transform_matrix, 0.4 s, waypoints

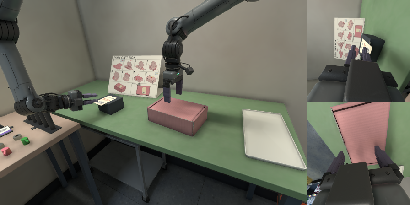R 303 -19 151, 0 0 -100, 99 -15 0, 94. L 179 386 128, 94 -27 -22, -22 4 -97, 22. Base. Camera -307 -278 445, 77 47 -44, 49 -87 -7
right matrix: 0.146 0.989 0.002 0.303 0.989 -0.146 0.005 -0.019 0.005 0.001 -1.000 0.151; gripper: 0.094
left matrix: -0.275 -0.222 0.935 0.179 -0.961 0.039 -0.274 0.386 0.025 -0.974 -0.224 0.128; gripper: 0.022
base: 0.000 0.000 0.000

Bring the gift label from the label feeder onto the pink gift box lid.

right matrix: 0.147 0.989 -0.001 0.331 0.989 -0.147 0.003 -0.042 0.003 -0.001 -1.000 0.167
left matrix: -0.179 -0.208 0.962 0.156 -0.984 0.035 -0.176 0.422 0.003 -0.978 -0.211 0.123
